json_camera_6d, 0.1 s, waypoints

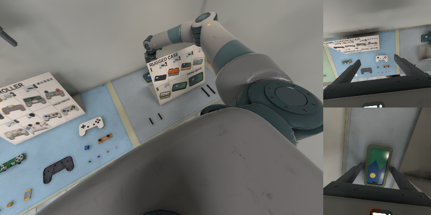R -71 -282 902, 0 46 89, 57 73 -37, 108. L -576 -196 355, 0 45 89, 85 -47 24, 128. Base. Head -32 63. Camera 699, 0 -45 -89
{"right": {"position": [-0.071, -0.282, 0.902], "rotation": [0.819, -0.511, 0.262, 0.574, 0.729, -0.374], "gripper": 0.108}, "left": {"position": [-0.576, -0.196, 0.355], "rotation": [-0.523, -0.761, 0.383, 0.853, -0.466, 0.237], "gripper": 0.128}, "base": [0.000, 0.000, 0.000], "head": [-0.550, 1.101]}

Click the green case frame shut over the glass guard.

{"right": {"position": [-0.070, -0.283, 0.898], "rotation": [0.818, -0.508, 0.268, 0.575, 0.731, -0.368], "gripper": 0.108}, "left": {"position": [-0.576, -0.196, 0.355], "rotation": [-0.522, -0.762, 0.383, 0.853, -0.465, 0.237], "gripper": 0.128}, "base": [0.000, 0.000, 0.000], "head": [-0.542, 1.090]}
